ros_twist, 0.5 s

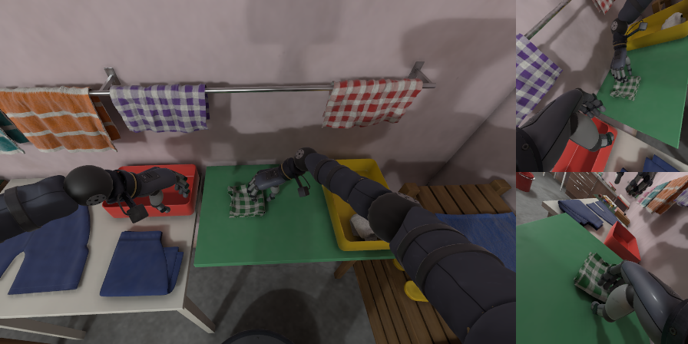R 584 -15 838, 0 14 -99, -5 99 14, 34, tips 15 22 124, 21 71 125, 4 71 126, -13 72 121, -28 74 109. L 468 219 1003, 7 -5 -100, -79 60 -9, 43, tips 15 -18 124, 21 -76 125, 3 -76 126, -12 -77 121, -27 -78 110. Base. Head 0 50. Camera 126 0 1529, 64 0 -77, 0 -100 0

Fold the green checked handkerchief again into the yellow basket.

right_twist: {linear: {x: 0.000, y: 0.008, z: 0.001}, angular: {x: 0.07, y: 0.01, z: 0.02}}
right_gripper: {position: 0.006}
right_thumb: {thumb_x: 0.003, thumb_y: 0.038, thumb_z: -0.009}
right_index: {index_x: 0.000, index_y: -0.020, index_z: -0.005}
right_middle: {middle_x: 0.000, middle_y: -0.015, middle_z: -0.002}
right_ring: {ring_x: 0.000, ring_y: -0.018, ring_z: 0.000}
right_little: {little_x: 0.000, little_y: -0.017, little_z: 0.000}
left_twist: {linear: {x: 0.000, y: 0.000, z: 0.000}, angular: {x: 0.00, y: 0.00, z: 0.00}}
left_gripper: {position: 0.044}
left_thumb: {thumb_x: 0.000, thumb_y: 0.000, thumb_z: 0.000}
left_index: {index_x: 0.000, index_y: 0.000, index_z: 0.000}
left_middle: {middle_x: 0.000, middle_y: 0.000, middle_z: 0.000}
left_ring: {ring_x: 0.000, ring_y: 0.000, ring_z: 0.000}
left_little: {little_x: 0.000, little_y: 0.000, little_z: 0.000}
cmd_vel: {linear: {x: 0.000, y: 0.000}, angular: {z: 0.000}}
head: {pan: 0.00, tilt: 0.00}
